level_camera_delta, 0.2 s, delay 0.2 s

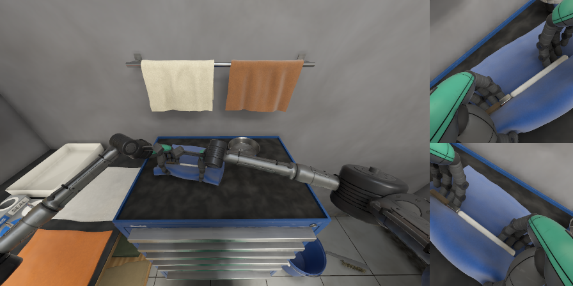R -56 449 395, -21 98 0, -4 -1 100, 64, tips 15 6 125, 21 86 126, 4 85 125, -12 87 122, -28 88 109. L -182 447 416, 20 98 -6, -31 1 -95, 51, tips 15 -16 125, 21 -83 125, 4 -82 125, -12 -77 122, -28 -79 109. Base. Head 0 36. Camera 579, 0 61 79, 100 0 0

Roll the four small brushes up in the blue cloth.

R501500502500500500530t500482499i499518499m500517501r500512500l500513495 L501501502500500500526t500520500i500486501m500483500r500481501l500481496 B500500500 E499500
